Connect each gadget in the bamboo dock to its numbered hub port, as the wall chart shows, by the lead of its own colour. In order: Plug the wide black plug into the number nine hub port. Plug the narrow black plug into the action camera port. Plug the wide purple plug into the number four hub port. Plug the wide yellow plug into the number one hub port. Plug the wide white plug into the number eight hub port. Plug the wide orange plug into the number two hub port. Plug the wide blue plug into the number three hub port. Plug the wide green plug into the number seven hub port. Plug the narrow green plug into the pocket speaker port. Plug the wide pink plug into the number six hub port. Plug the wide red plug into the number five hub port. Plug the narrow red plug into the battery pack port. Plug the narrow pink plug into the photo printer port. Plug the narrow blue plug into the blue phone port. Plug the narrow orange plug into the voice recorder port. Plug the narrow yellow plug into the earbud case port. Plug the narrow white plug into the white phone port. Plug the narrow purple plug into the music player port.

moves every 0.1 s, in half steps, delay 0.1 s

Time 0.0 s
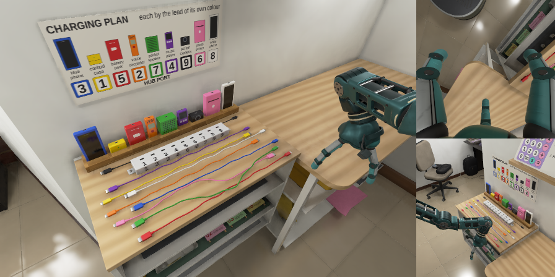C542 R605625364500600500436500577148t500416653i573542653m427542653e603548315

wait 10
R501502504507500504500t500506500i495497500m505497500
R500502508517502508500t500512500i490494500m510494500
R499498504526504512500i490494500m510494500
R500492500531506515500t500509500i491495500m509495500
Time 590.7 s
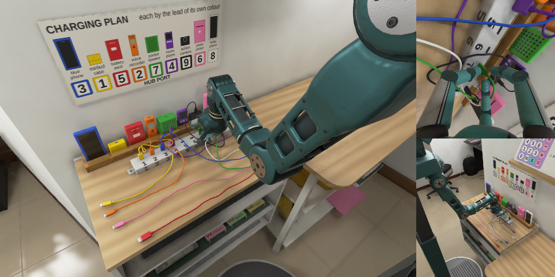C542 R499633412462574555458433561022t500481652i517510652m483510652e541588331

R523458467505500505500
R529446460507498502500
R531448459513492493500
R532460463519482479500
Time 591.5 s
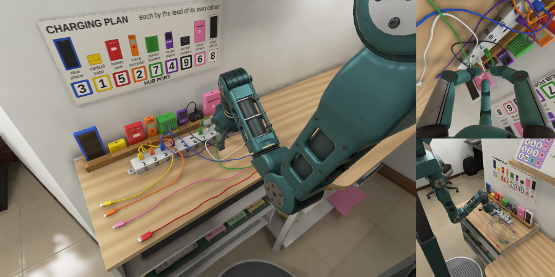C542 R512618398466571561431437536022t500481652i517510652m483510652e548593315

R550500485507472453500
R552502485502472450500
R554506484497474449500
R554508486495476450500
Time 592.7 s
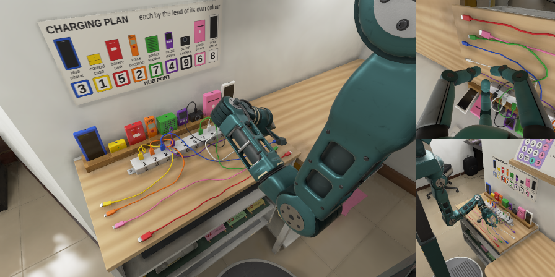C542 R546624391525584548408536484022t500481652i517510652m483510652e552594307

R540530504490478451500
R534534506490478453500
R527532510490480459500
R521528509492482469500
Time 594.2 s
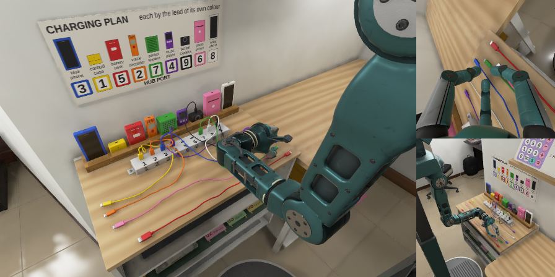C542 R560636394556567549450575456022t500481652i517510652m483510652e554594304

R519516518498500500500
R521520519499498502500
R521522519499498502500
R521522517
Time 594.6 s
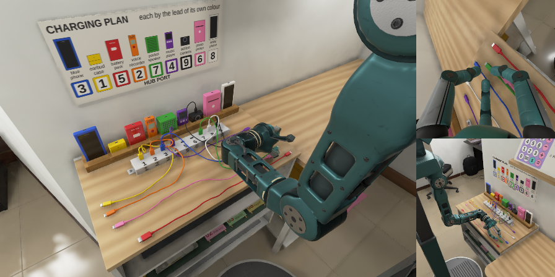C542 R564639397556567549449574455022t500481652i517510652m483510652e553594306

R516520513
R510518508
R505514505
R500510502
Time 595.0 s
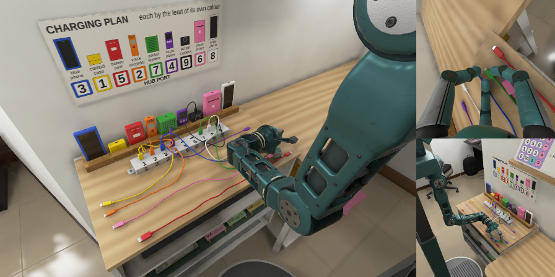C542 R568643400555568548449573455022t500481652i517510652m483510652e552594308

hold
R500500500
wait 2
R500502500t500503500i498499500m502499500
R500504500t500505500i496498500m504498500
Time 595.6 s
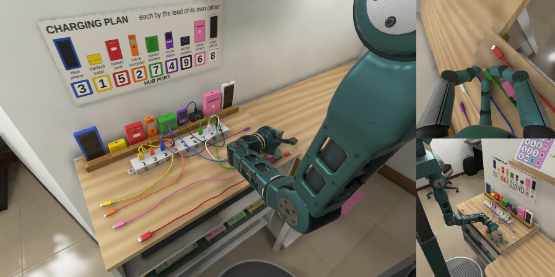C542 R568644400555568549449573455021t500481652i516509652m483510652e552593308

Rt500505500i496498500
R500504500t500504500i496498500m504498500
Rt500502499i498499499m502499499
Rt500504498i494497497m506497497
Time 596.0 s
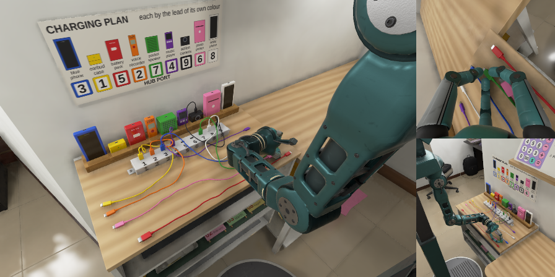C542 R568645400555568549449574455012t500487652i513507653m487507652e551593309

Rt500504497i493496496m507496496
Ri493496496
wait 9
R500498500
R500486500500500502500
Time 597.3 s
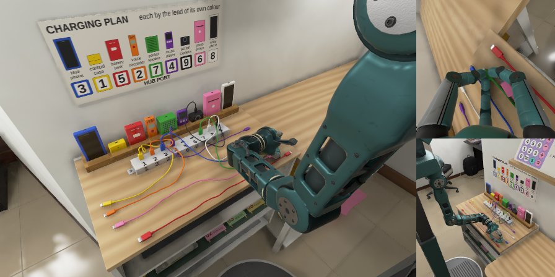C542 R568645400555568548449573455008t500491649i512507652m488507652e551593309

R494472501505502505500
R479462505513504511500
R458456513520504515500
R435460519528506522500
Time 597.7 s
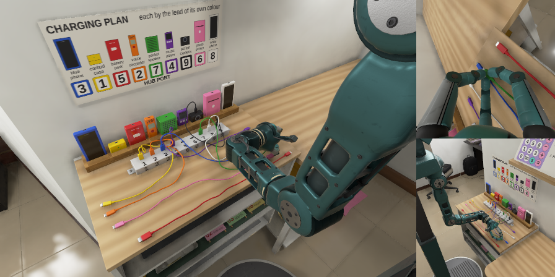C542 R563637402551567553443573463008t500491649i512507652m488507652e552594308

R418466525534506527500
R408478528536506528500
R407486530536508528500
R408496530534508527500
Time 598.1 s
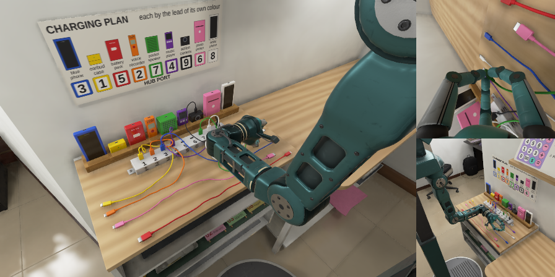C542 R546632407542561567429568482008t500491649i512507652m488507652e548593312

R415506530531506523500
R430514526526506520500
R448520524521504517500
R467524517516502513500
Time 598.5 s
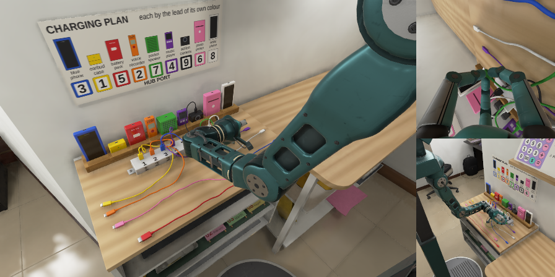C542 R529634413537551578418558501008t500491649i512507652m488507652e537590323

R482522511510502508500
R492516508
R494510508
R497506505
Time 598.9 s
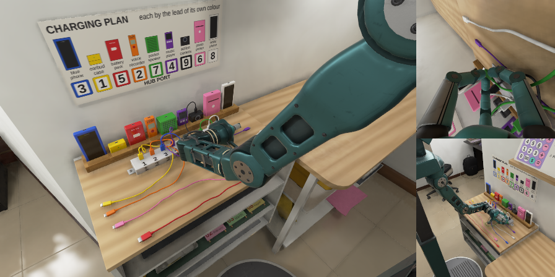C542 R525638416535548581416554505008t500491649i512507652m488507652e530587329

R499504504
hold
hold
hold
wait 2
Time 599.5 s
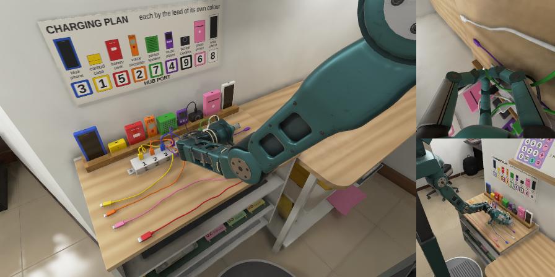C542 R525638417535548580416554505008t500491649i512507652m488507652e529586330

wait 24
R497502503
hold
R495504505
R495506505t500501500
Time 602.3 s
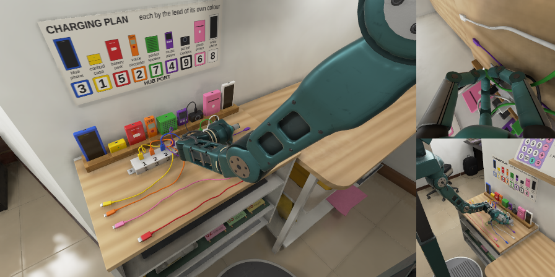C542 R524639417535548580416554505008t500491649i512507652m488507652e528586331

R497506505
R499506502
Ri493496497m507496497
hold
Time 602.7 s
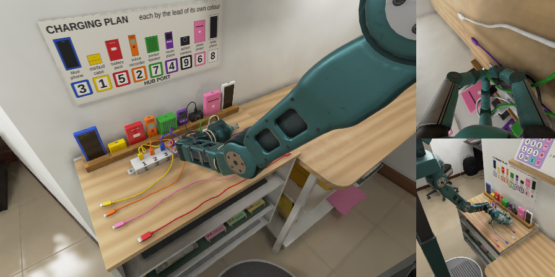C542 R524639418535548581416554505007t500492649i511507651m488507652e526584333

R499504504
hold
hold
hold
Ri494497498m507496497
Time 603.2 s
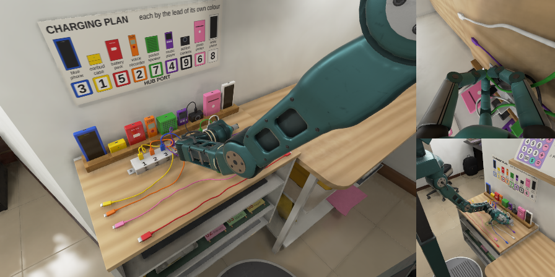C542 R524639418535548580416554505007t500492649i511506651m488507652e526584333

R497506505t500499501i496497498m505497498
Rt500498501i496498498m504497498
Rt500498501i497498498
Rt500498501i497499499m504498499
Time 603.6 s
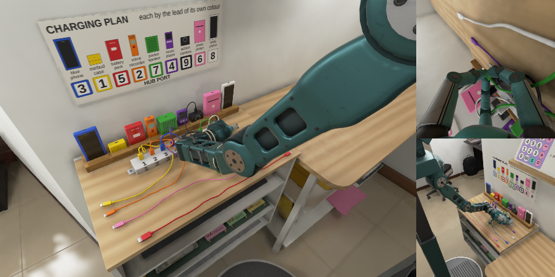C542 R524640418535548580416554505008t500490650i511506651m487507652e526584334

Rm503498499
Ri498499500
R499504504
hold
R499502502
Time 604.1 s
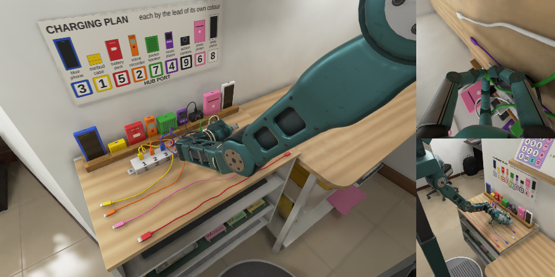C542 R524640418535548580416554505010t500489651i512507652m487508652e525584334

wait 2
Ri496498498m504497498
Rt500508496i487492492m514492492
Rt500517490i476486483m525486483
Rt500522485i469482474m532482474
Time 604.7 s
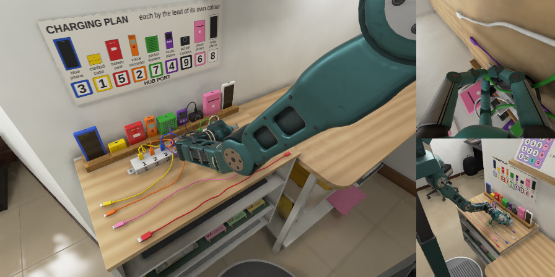C542 R524640418535548580416554505008t500491650i512507652m488507652e525584334

Rt500517488
Rt500515490
hold
R498502500
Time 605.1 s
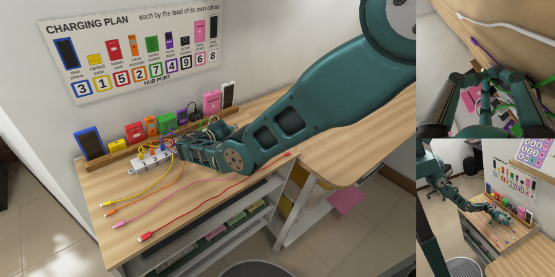C542 R524640418535548580416554505002t500498646i511506651m489507651e525584334

R500500500
R503496497
R505494495
R504492493
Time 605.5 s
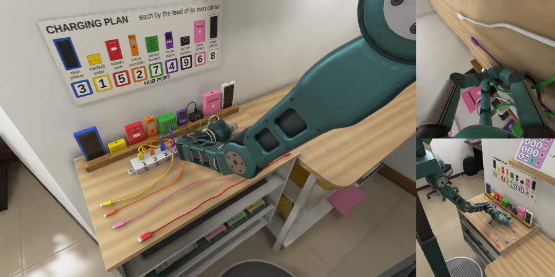C542 R524639418535548580416554505001t500499646i511506651m489507651e527585332

R504492493
hold
hold
hold
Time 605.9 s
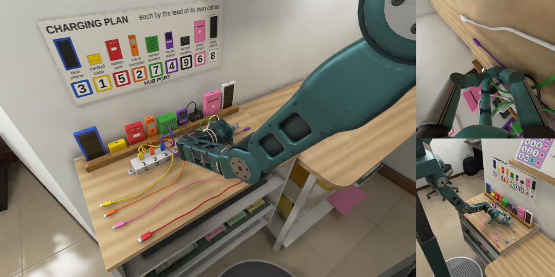C542 R525638417535548580416553505001t500499646i511506651m489507651e529586330

hold
hold
R499480496501504506500
R498460492501510512500
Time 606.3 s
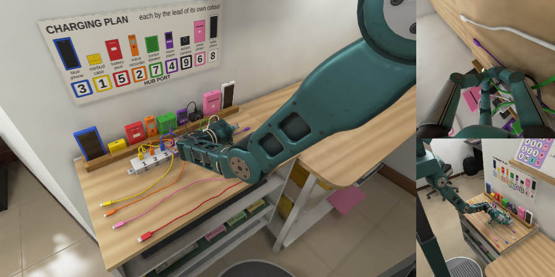C542 R525638417535548580415553505001t500499646i511506651m489507651e529586331

R491442488499512521500
R478428487500514531500
R459424486501512543500
R440428484499508554500
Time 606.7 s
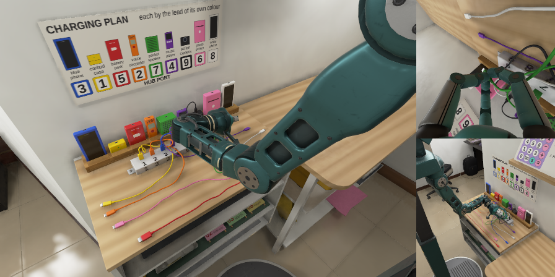C542 R521624414532555577408536514001t500500646i511506651m489506651e532588326

R426442486498504558500
R419456490498502558500
R416470495498500558500
R415480497496502559500
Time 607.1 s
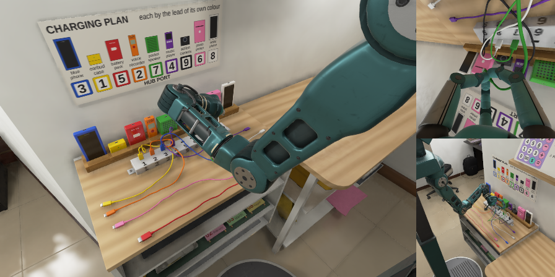C542 R504613411508565576402493516001t500500646i511506651m489507651e530588326

R417490497492506558500
R419496498488508557500
R426504502485512555500
R434508507480516552500
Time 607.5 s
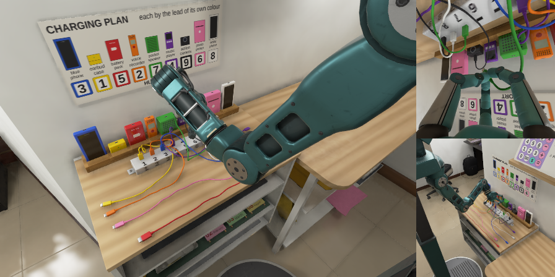C542 R485611411483567572414454523001t500500645i511506651m489507651e526585330

R440510509473520548500
R446512514470522545500
R456514522468522535500
R466514527466518527500
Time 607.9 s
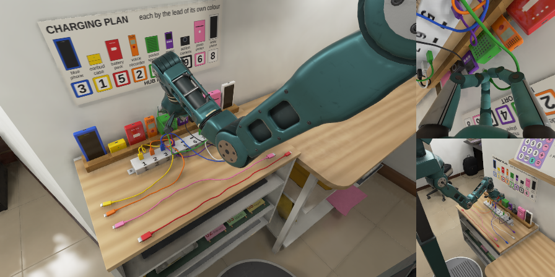C542 R472614413470572563440435546001t500500645i511506651m489507651e522581337

R474514529470514520500
R480514526476510512500
R487510520483506506500
R493506512490502502500
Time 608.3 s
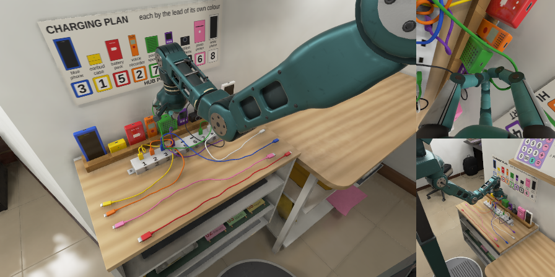C542 R466618419466580550454440565001t500500645i511506651m489507651e518572350

R497502505496500501500
hold
hold
hold
hold
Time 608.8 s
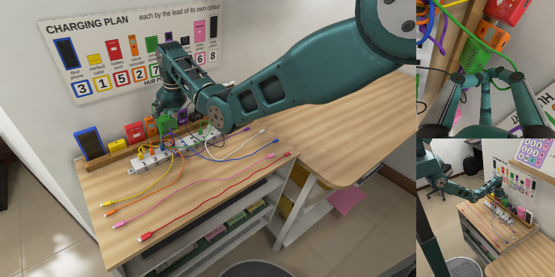C542 R465618419465580548454441566001t500500645i511506651m489507651e517570352

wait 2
R500506500498500500500
R500512500
R500512500
R502510500
R500508500
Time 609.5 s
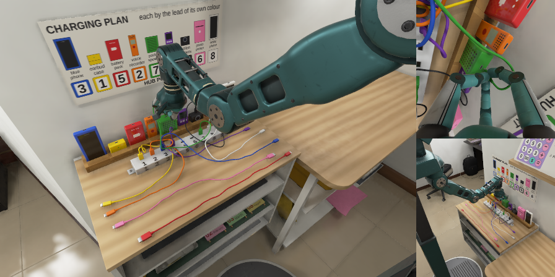C542 R465620419465581548455441567001t500500645i511506651m489507651e517570352

R500506500
R500506500
R500506498
R500508500
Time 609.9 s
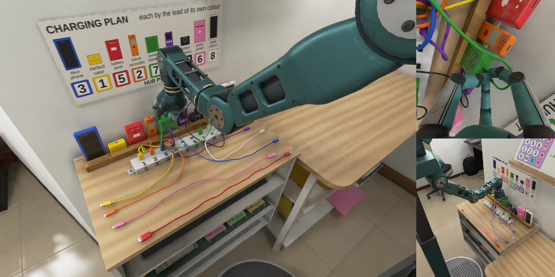C542 R466621419465581548455441567001t500501644i511506651m489507651e517571351

R500508500
hold
hold
R500508500
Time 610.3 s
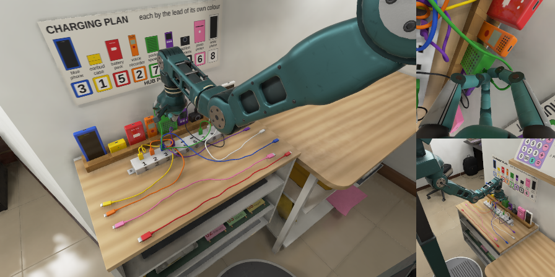C542 R466622419465581548455441567002t500502644i511506651m489507651e518571351

R500512500
R500514500
R500514500
R500514500
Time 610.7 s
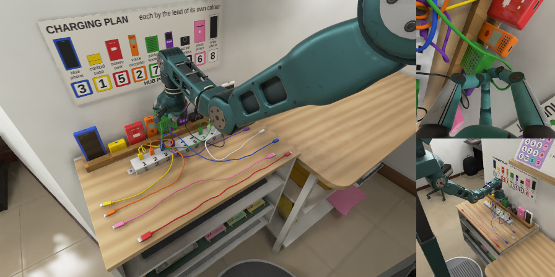C542 R466622419465580548455440566002t500502644i511506651m489506651e518571351

hold
hold
hold
R500516500
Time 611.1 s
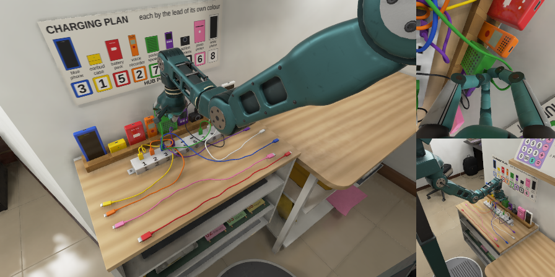C542 R466622419465580548455440566002t500502644i511506651m489506651e518571351

R500520500
R500524500
R500526500
R500526500
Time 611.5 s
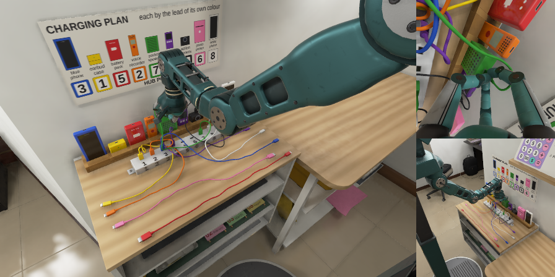C542 R466623419465580549455440566002t500503643i511506651m489506651e518571351

R500522500
hold
hold
Rt500508495
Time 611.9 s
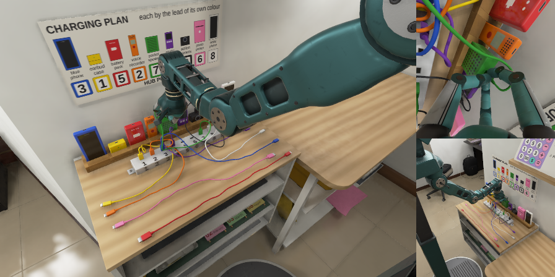C542 R466624419464580549455440566003t500503643i511506651m489506651e518571351

hold
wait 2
R499520502i469482475
R499514502
R498508500
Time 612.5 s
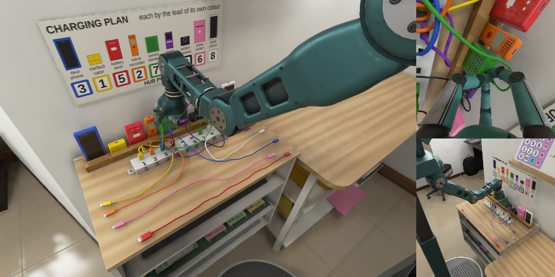C542 R466624419465580549455440566003t500504643i511506651m489506651e518571351

R499504502
R499502502m531482475
hold
hold
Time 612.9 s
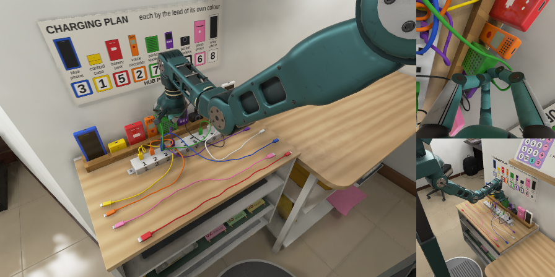C542 R466624419465581548455441567003t500503644i511506651m489506651e518571351

Rt500506496i472484478m528484478
Rt500495502i484491490m516491490
Rt500483507i499500499m501499499
Rt500478508i505503501m495503501
Rt500481507i506503501m495503501
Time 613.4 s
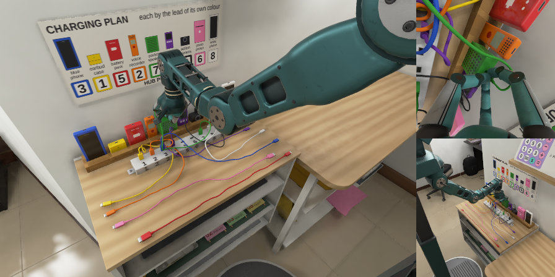C542 R466624419465581548455441567002t500499646i511507651m488507651e518571351

R500502500i505503501m495503501
Rt500490505
Rt500489504i501500500m499500500
Rt500488505
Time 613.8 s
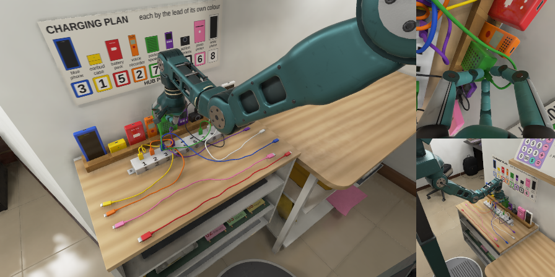C542 R465623419465580548455441567018t500487650i517510652m483510653e518571351

Rt500487505m501499500
R505502495502500501500t500486506
R509490485507500504500t500485506
R518472475512500507500t500486505
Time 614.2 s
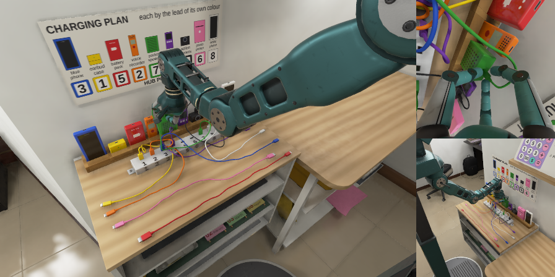C542 R466621418464578550456438565022t500481653i517510652m483510653e519573349

R524452465515500511500
R529444462520494507500t500503499
R534450462526486495500t500508497
R539464465531476484500t500509497
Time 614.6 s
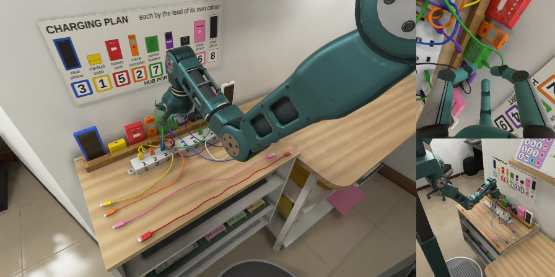C542 R471612412459570558457429555026t500474655i517510652m484509653e525581341

R546482470530470474500
R555496472527468466500
R563502473523468461500
R573506471518468458500
